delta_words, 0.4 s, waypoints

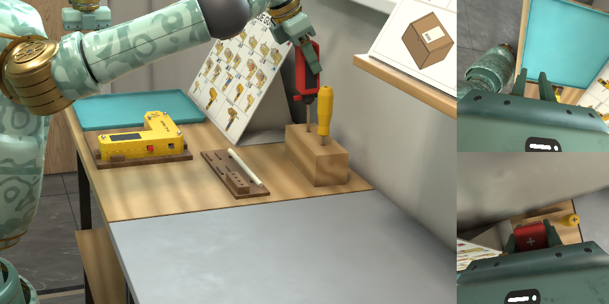R 181 395 1532, 46 88 12, 25 1 -97, 42. L -335 456 1796, 0 100 0, 96 0 29, 25. Base. Camera 616, 1 36 93, 100 -2 0

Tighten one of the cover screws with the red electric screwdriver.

R left 21 up 37 near 3 tipaway 1 tipright 3 close 10 L left 1 tipaway 0 B500500500
